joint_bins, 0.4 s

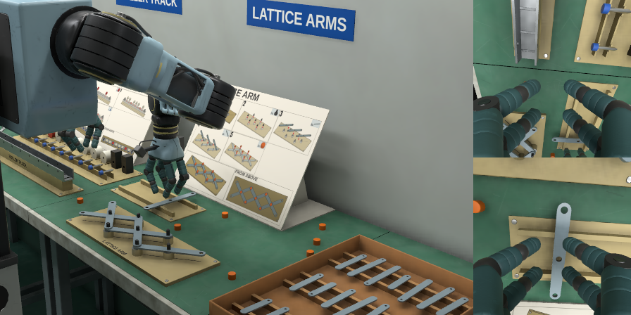R joints 61 -3 -92 69 64 -80 -20, 409 88 60, -2 0 -100, -8 100 1, 22, tips 18 -19 131, 19 19 131, -19 19 131, -19 -19 131. L joints 76 93 -103 127 -100 63 40, 328 335 131, 2 -14 -99, 100 9 0, 23, tips 19 20 131, 19 -20 131, -19 -20 132, -19 20 131. Torso joints 791. Base. Camera -491 -1167 662, 63 70 -32, 74 -67 1

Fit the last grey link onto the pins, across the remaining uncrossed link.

126 118 130 108 128 131 128 51 128 128 128 128 128 128 128 128 128 128 128 128 128 128 128 128 128 128 128 53 128 128 128 128 128 128 128 128 128 128 128 128 128 128 128 128
